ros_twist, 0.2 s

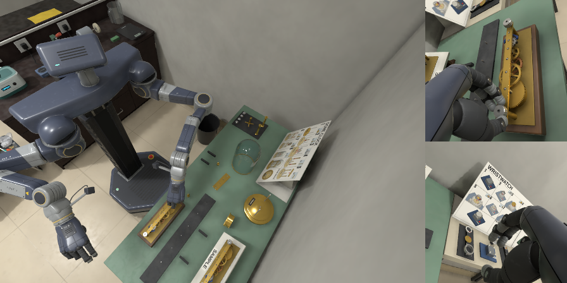R 435 -421 258, 35 -21 -91, 89 -23 39, 34, tips 14 22 124, 24 71 125, 6 71 125, -10 40 66, -21 39 59. L 500 -85 90, 0 1 -100, -47 88 1, 13, tips 14 -33 124, 23 -62 124, 6 -61 124, -10 -42 57, -22 -42 52. Base. Camera 774 -261 1108, -27 46 -85, 80 59 7

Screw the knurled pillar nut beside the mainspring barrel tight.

right_twist: {linear: {x: 0.000, y: 0.000, z: 0.000}, angular: {x: 0.00, y: 0.00, z: 0.00}}
right_gripper: {position: 0.034}
right_thumb: {thumb_x: 0.000, thumb_y: 0.000, thumb_z: 0.000}
right_index: {index_x: 0.000, index_y: 0.000, index_z: 0.000}
right_middle: {middle_x: 0.000, middle_y: 0.000, middle_z: 0.000}
right_ring: {ring_x: 0.000, ring_y: 0.000, ring_z: 0.000}
right_little: {little_x: 0.000, little_y: 0.000, little_z: 0.000}
left_twist: {linear: {x: 0.002, y: 0.000, z: 0.000}, angular: {x: -0.01, y: -0.01, z: -1.37}}
left_gripper: {position: 0.000}
left_thumb: {thumb_x: 0.000, thumb_y: 0.000, thumb_z: 0.000}
left_index: {index_x: 0.000, index_y: 0.000, index_z: 0.000}
left_middle: {middle_x: 0.000, middle_y: 0.000, middle_z: 0.000}
left_ring: {ring_x: 0.000, ring_y: 0.000, ring_z: 0.000}
left_little: {little_x: 0.000, little_y: 0.000, little_z: 0.000}
cmd_vel: {linear: {x: 0.000, y: 0.000}, angular: {z: 0.00}}
